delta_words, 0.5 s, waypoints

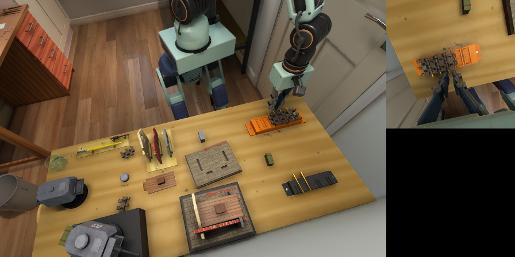R 256 555 416, 0 100 0, -97 0 -24, 13. Base. Camera 619, -7 86 51, 100 8 0

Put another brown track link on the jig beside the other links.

R left 168 up 52 near 44 ccw 6 open 51 B500500500
